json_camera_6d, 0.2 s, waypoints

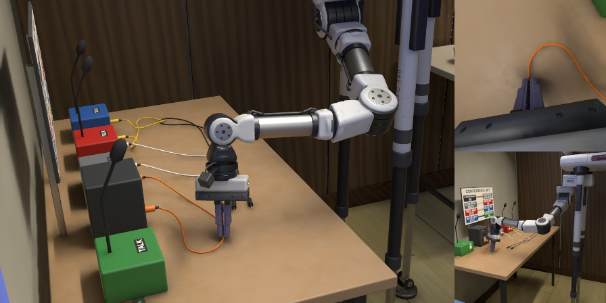R -7 173 1288, 3 98 17, -99 0 16, 3. Base. Camera 703, -5 -91 -41
{"arm": {"position": [-0.007, 0.173, 1.288], "rotation": [-0.161, 0.174, -0.972, -0.987, 0.002, 0.164], "gripper": 0.003}, "base": [0.000, 0.000, 0.000]}

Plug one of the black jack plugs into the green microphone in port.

{"arm": {"position": [-0.007, 0.175, 1.289], "rotation": [-0.154, 0.170, -0.973, -0.988, -0.002, 0.156], "gripper": 0.000}, "base": [0.000, 0.000, 0.000]}
